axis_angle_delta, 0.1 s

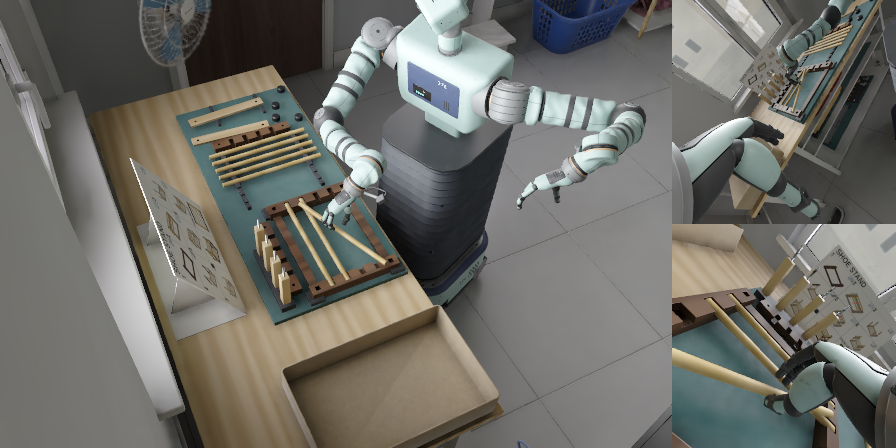R 566 37 77, 0 0 -100, 93 -38 0, 24, tips 13 21 105, 18 58 105, 3 58 105. L 299 464 281, 0 0 -100, -76 64 0, 81, tips 13 10 103, 18 -89 104, 3 -90 105. Base. Camera 1461 819 1489, -48 -43 -76, -67 74 1

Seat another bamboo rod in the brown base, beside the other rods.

right position: 1.5 -0.7 0.2; gripper: 2.4; thumb: 0.0 0.0 0.0; index: 0.1 0.0 0.0; middle: 0.0 0.0 0.0
left position: 0.0 0.0 0.0
